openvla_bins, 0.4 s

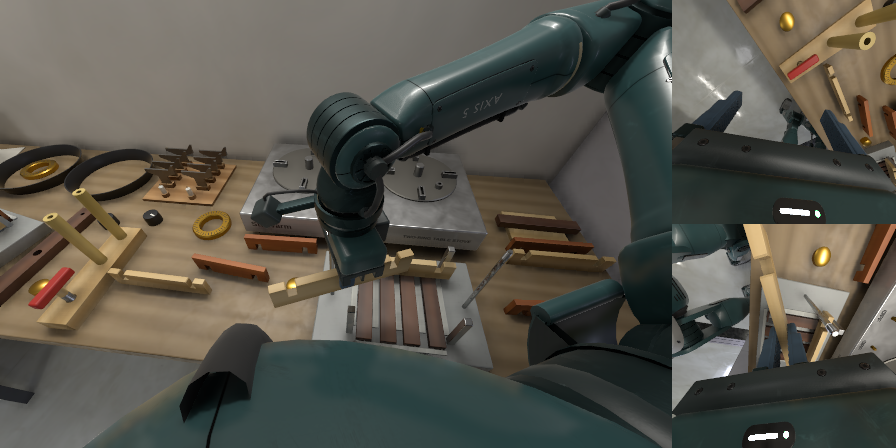R 12 71 370, -1 66 75, -30 -72 63, 11. L -539 47 334, 0 67 74, 80 -44 40, 110. Base. Head -18 48. Camera 1316, 0 -67 -74

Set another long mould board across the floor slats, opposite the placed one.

133 127 126 128 127 126 1 128 128 128 128 128 128 255 128 128 128 128 128
